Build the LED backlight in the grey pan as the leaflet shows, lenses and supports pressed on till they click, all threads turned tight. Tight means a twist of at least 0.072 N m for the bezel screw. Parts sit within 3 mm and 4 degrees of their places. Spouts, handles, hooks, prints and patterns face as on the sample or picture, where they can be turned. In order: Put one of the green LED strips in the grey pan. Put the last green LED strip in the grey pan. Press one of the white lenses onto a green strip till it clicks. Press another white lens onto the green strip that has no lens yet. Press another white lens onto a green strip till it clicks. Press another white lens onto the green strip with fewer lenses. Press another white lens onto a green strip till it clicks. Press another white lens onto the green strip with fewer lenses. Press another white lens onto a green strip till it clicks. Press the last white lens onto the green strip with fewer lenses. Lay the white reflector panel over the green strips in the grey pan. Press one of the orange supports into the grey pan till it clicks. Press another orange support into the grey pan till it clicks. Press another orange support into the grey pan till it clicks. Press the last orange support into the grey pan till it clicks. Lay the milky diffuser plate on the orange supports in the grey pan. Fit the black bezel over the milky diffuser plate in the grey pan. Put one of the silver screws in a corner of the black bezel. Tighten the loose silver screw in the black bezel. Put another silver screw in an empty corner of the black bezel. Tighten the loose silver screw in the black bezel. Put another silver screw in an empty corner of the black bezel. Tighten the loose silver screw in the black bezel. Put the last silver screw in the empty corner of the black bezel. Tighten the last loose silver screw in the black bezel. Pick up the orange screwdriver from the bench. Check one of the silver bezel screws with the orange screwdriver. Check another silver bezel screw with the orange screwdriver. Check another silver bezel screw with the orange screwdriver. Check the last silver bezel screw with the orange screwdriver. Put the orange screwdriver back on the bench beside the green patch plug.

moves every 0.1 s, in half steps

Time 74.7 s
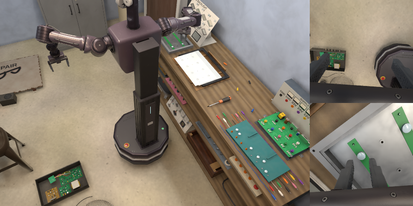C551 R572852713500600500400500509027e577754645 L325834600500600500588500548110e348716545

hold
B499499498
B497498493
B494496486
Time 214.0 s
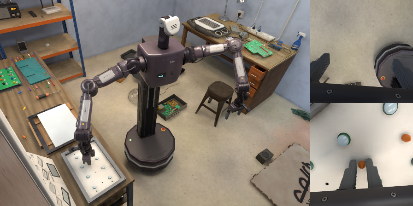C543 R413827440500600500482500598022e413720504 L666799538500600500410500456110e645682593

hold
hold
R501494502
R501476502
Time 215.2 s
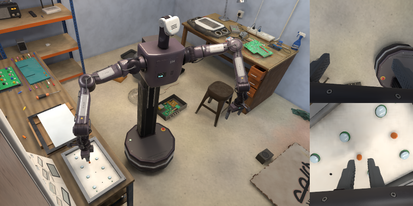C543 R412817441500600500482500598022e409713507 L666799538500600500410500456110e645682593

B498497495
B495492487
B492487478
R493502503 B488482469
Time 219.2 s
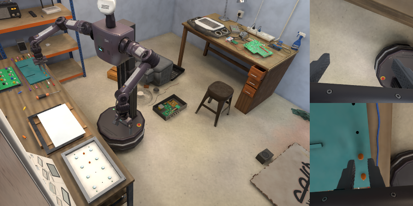C543 R254818669500600500576500565022e313714700 L464799491500600500418500558110e502682536

R502510499
R500522500
R500528500
R502526499
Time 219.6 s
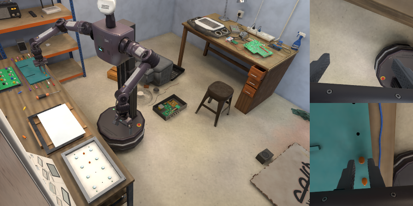C543 R254823669500600500576500565022e312717699 L464799491500600500418500558110e502682536

R503522501
R503518501500500500500
R503508501
hold
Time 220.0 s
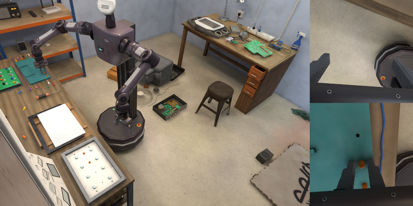C543 R254826669500600500576500565022e312719697 L464799491500600500418500558110e502682536

hold
R503498501500500500478
hold
hold
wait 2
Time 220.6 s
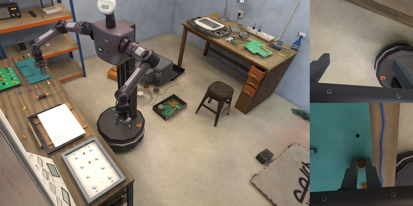C543 R254826669500600500576500565011e312719697 L464799491500600500418500558110e502682536

hold
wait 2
R503492501
R503478501
R503464501
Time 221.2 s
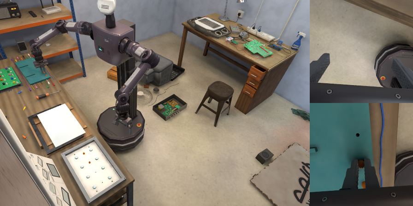C543 R254824669500600500576500565010e312718698 L464799491500600500418500558110e502682536

R503452501
R508454499
R517470493
R519486492500502500500
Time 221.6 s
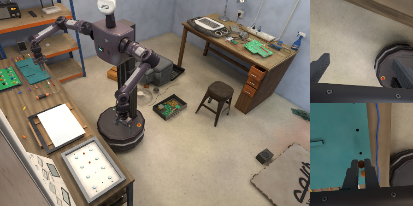C543 R255816668500600500576500565010e313712701 L464799491500600500418500558110e502682536

R511494495
hold
hold
hold
B502504505
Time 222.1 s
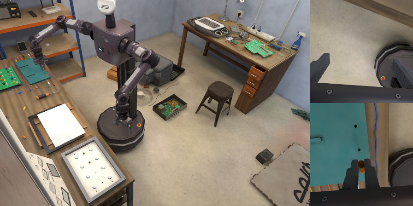C543 R257815667500600500577500564010e313711701 L464799491500600500418500558110e502682536

B506510513
B511517522
B515523531
B518530539
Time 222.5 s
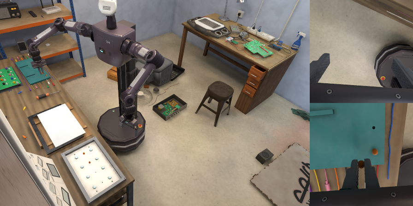C543 R258815649500600500573500569010e313711687 L476799486500600500415500552110e512682533

B521536547
B524541553
B527545560
B529550566
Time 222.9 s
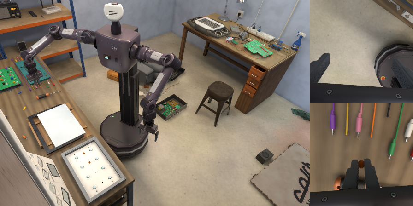C543 R269815602500600500561500579010e317711648 L511799477500600500408500538110e538682528

B531554571
B532557574
B533559577
B534561578
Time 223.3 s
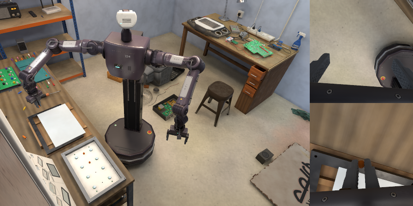C543 R297815541500600500541500591010e333711596 L560799473500600500401500516110e576682530

B534561579
B534561578
B533559577
B532557575
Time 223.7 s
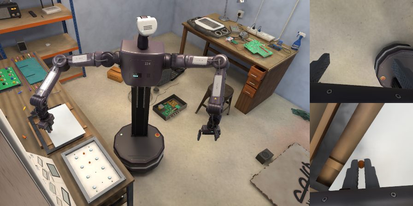C543 R341815484500600500518500598010e363711547 L613799481500600500400500492110e614682540

B531554571
B529551566
B527547561
B524542555
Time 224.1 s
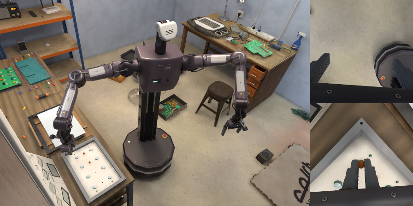C543 R389815445500600500498500600010e397711511 L656800498500600500404500472110e644682557

B522536548
R497500503499500498500 B518530540
B515524532
B511517523
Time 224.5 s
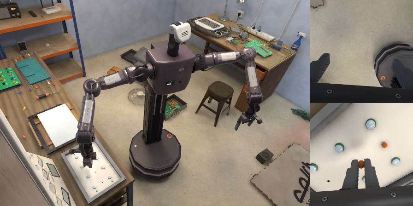C543 R422815427500600500485500599010e421711493 L680800513499600500409500460110e661682570

B507510514
hold
hold
hold
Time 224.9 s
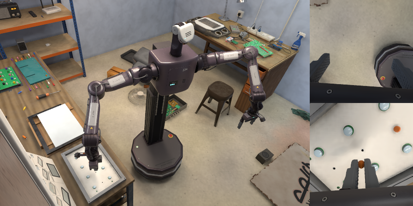C543 R428815423500600500482500598010e426711489 L684799517500600500410500457110e664682572

hold
hold
hold
hold
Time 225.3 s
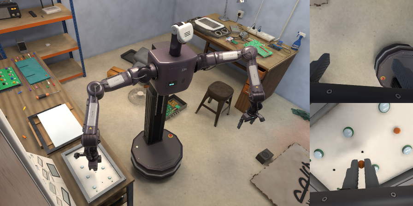C543 R428815423500600500482500598010e426712489 L684799516500600500410500457110e664682572

hold
hold
R493504505
R491508506
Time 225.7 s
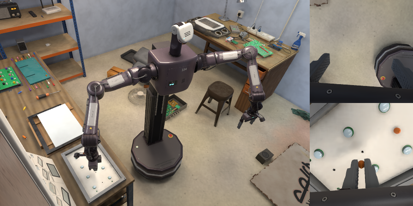C543 R427816424500600500482500598010e426711489 L683799516500600500410500457110e664682572

R494512507
R498514505
R499510503
hold
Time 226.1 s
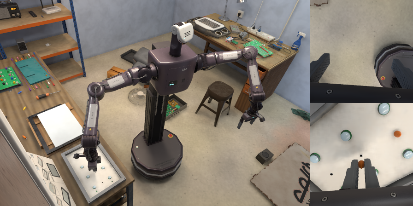C543 R426818424500600500482500598010e427713489 L684799516500600500410500457110e664682572

hold
hold
R503512503
R503524503
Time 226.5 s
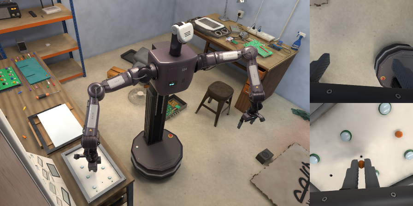C543 R427821424501600500482500598010e427714489 L684799516500600500410500457110e664682572

R503526501
R501520502
R500514504
R499510503
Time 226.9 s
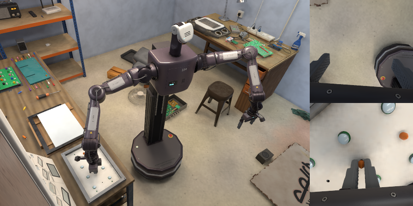C543 R427825424500600500482500598010e428717488 L684799516500600500410500457110e664682572

R501510502
R501512502
R501512502
R501514502
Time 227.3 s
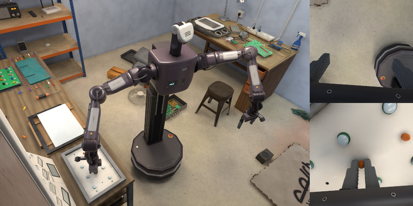C543 R427826424500600500483500598010e429718487 L684799517500600500410500457110e664682572

R501520502
R502522504
R502522504
hold
hold
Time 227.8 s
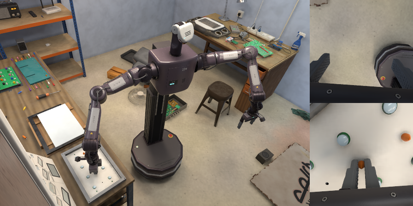C543 R427827424500600500483500598011e429719487 L684800517500600500410500457110e664682571

R502526504
R502530504
hold
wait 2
R502530504
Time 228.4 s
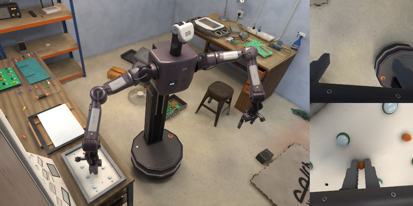C543 R427827424500600500483500599011e429720487 L684800517500600500410500457110e664682571

R502534504
hold
hold
hold
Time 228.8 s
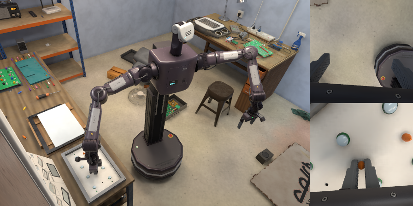C543 R427827424500600500483500599011e429720486 L684800517500600500410500457110e664682571

R502524504
R502516504
R502506504
R502500504500498500510
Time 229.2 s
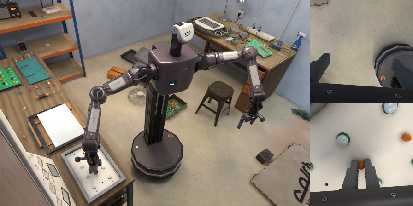C543 R427827424500600500482500598011e429719487 L684800516500600500410500457110e664682571

R502498504500500500507
hold
hold
hold
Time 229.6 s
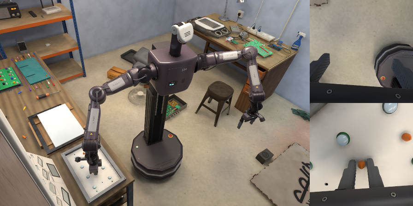C543 R427827424500600500482500598021e429718487 L684799516500600500410500457110e664682572

hold
R499496503
R499484503
R501474502
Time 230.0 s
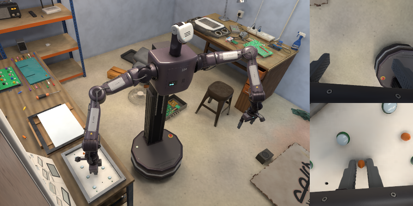C543 R427826424500600500482500598018e428718487 L684799516500600500410500457110e664682572

R501470502
R501472502
R499482503
hold
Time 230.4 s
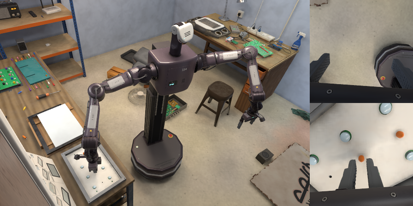C543 R427821424500600500482500598018e427714488 L684799516500600500410500457110e664682572

hold
R501500502500500500490
hold
hold
hold
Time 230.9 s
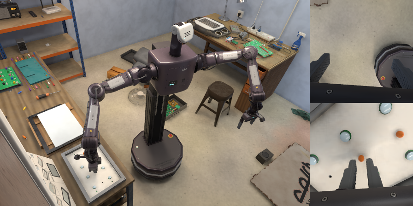C543 R427821424500600500482500598011e427714488 L684799516500600500410500457110e664682572

hold
hold
hold
R499506503
R499514503498500501495
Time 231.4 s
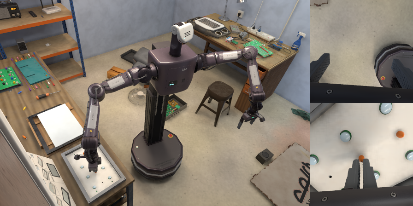C543 R427821424500600500482500598005e427715488 L684799516500600500410500457110e664682572

R501516502
R502512504
R502510504
R500522504
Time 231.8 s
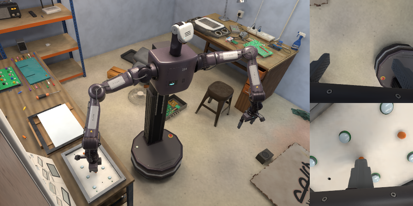C543 R427823424499600499483501598000e428716488 L684799517500600500410500457110e664682572

R499524503
R501528502
hold
hold
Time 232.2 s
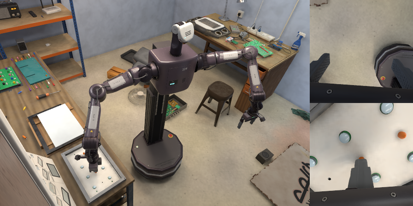C543 R427823424499600499483501599000e428717488 L684800517500600500410500457110e664682571

R499520503
R499512503
R501506502
R501498502502498499520
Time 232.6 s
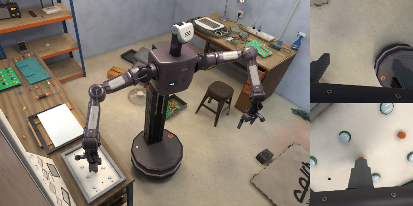C543 R427823424499600500483500598000e428716488 L684800516500600500410500457110e664682571

hold
hold
R499498503497500499500
hold
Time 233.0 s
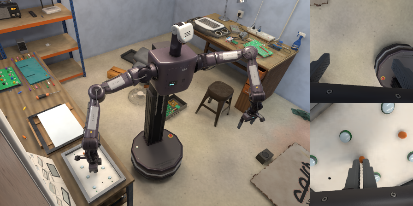C543 R427823424500600500482500598012e427716488 L684799516500600500410500457110e664682572

hold
R502496504
R502486504
R501474502
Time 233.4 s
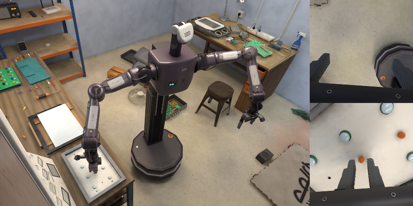C543 R427822424500600500482500598020e427714489 L684799516500600500410500457110e664682572

R501470502
R499472503
R500484504
R499492503
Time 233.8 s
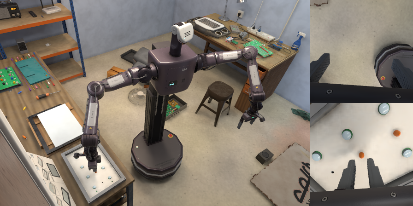C543 R427816424500600500482500598020e426711490 L684799516500600500410500457110e664682572

hold
hold
hold
B498497495
B494491487
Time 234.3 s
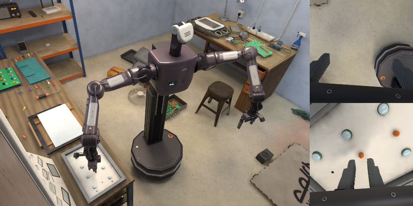C543 R426816424500600500482500598020e425711490 L683800516500600500409500458110e663682571

B489484477
B485478468
R493504503 B481472460
B477467452
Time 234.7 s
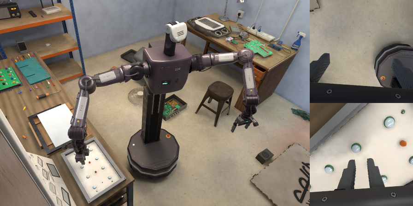C543 R402816437500600500492500600020e408711503 L667799504500600500406500466110e653682562

B473462445
B469459438
B467455432
B465453428
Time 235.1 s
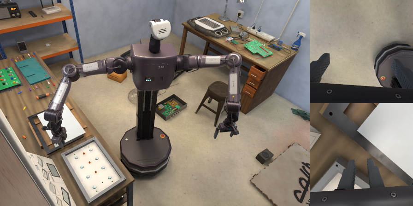C543 R365816464500600500507500600020e376711532 L636800488500600500402500482110e628682545

B463450425
B461449422
B460448420
B460448420
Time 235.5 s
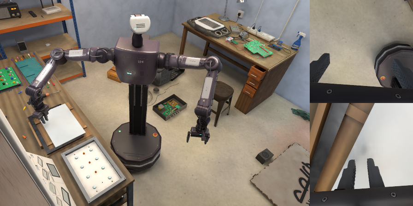C543 R313817520500600500534500594020e345711578 L581799472500600500400500508110e592682530

B460448421
B462449423
B464451426
B466454431
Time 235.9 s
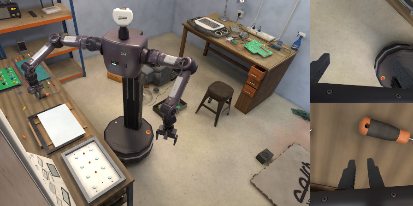C543 R280817581500600500555500584020e325711629 L530799471500600500405500532110e554682524

B468457436
B471461441
B475466448
B479471456
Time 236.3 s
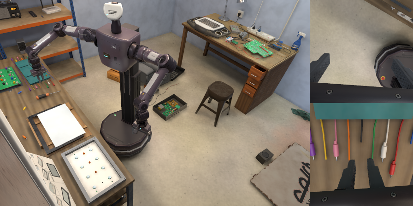C543 R266817633500600499569500572020e319711671 L491799478500600500413500549110e525682526

B483476465
B488482473
B492488482
B496494491
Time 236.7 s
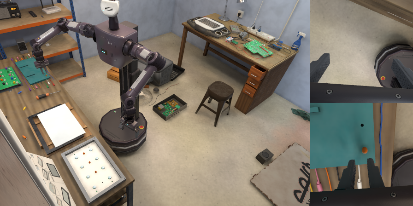C543 R263817657500600499575500566020e319711691 L473799484500600500417500556110e511682529

hold
hold
hold
hold
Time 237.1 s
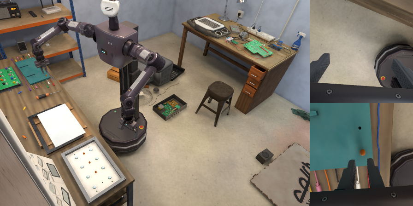C543 R263816658500600500575500566020e319711692 L473800484500600500417500556110e511682529

hold
R501502508500502500503
R501506513
R502504510
